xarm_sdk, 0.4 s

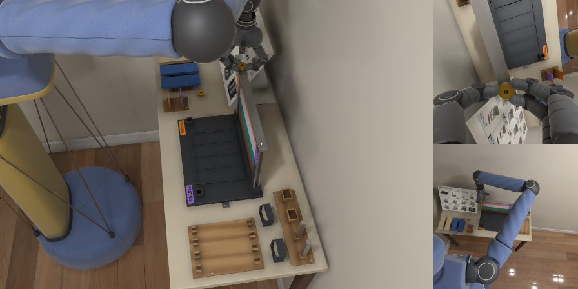R 758 -143 1142, 0 0 -100, -91 41 0, 16, tips 0 -22 158, 15 17 160, -15 16 160. Base. Camera 455 -1075 2066, 13 57 -81, 97 -22 0
arm.set_servo_cartesian([758.3, -143.4, 1142.5, -180.0, 0.2, -114.2])
arm.set_gripper_position(87)
arm.move_thumb(0.0, -21.8, 158.4)
arm.move_index(15.2, 16.6, 159.6)
arm.move_middle(-15.2, 16.1, 159.7)
base.move(0.0, 0.0, 0.0)

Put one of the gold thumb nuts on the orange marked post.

arm.set_servo_cartesian([758.8, -143.4, 1142.0, -180.1, 0.3, -158.5])
arm.set_gripper_position(4)
arm.move_thumb(0.0, -9.1, 152.3)
arm.move_index(15.2, 6.3, 154.7)
arm.move_middle(-15.2, 5.7, 154.7)
